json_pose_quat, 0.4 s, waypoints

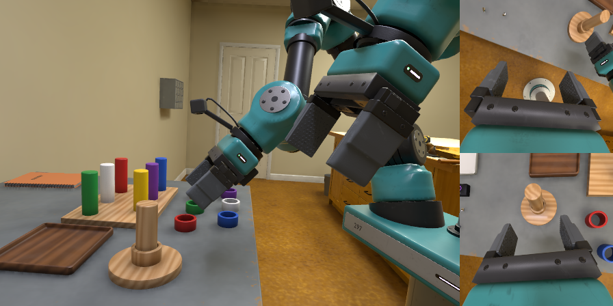R 641 39 962, 70 -5 -71, -8 -100 0, 78. L 549 255 1062, 48 -10 -87, -9 -99 7, 94. Camera 711 513 1099, -24 -96 -15, -97 24 6
{"right": {"position": [0.641, 0.039, 0.962], "rotation": [0.014, 0.924, -0.038, 0.380], "gripper": 0.078}, "left": {"position": [0.549, 0.255, 1.062], "rotation": [0.042, 0.967, -0.033, 0.249], "gripper": 0.094}}

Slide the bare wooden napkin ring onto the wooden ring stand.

{"done": true}
